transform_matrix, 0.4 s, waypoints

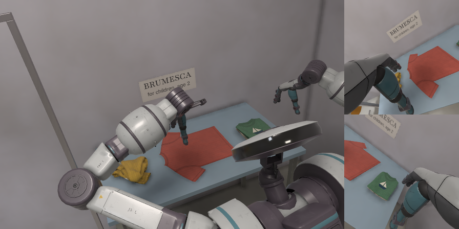R 614 -504 240, 0 0 -100, 100 0 0, 119, tips 21 -14 152, 30 130 154, 6 130 155. L 633 108 316, 0 0 -100, -100 0 0, 119, tips 21 14 152, 30 -130 154, 6 -130 154. Base. Camera -292 465 1030, 80 -30 -53, -42 -90 -13
right matrix: 0.000 1.000 0.000 0.614 1.000 0.000 0.000 -0.504 0.000 0.000 -1.000 0.240; gripper: 0.119; thumb: 0.021 -0.014 0.152; index: 0.030 0.130 0.154; middle: 0.006 0.130 0.155
left matrix: 0.000 -1.000 -0.001 0.633 -1.000 0.000 0.000 0.108 0.000 0.001 -1.000 0.316; gripper: 0.119; thumb: 0.021 0.014 0.152; index: 0.030 -0.130 0.154; middle: 0.006 -0.130 0.154
base: 0.000 0.000 0.000

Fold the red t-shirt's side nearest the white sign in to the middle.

left matrix: 0.000 -1.000 0.000 0.632 -1.000 0.000 0.000 0.108 0.000 0.000 -1.000 0.316
base: 0.006 -0.063 -0.001
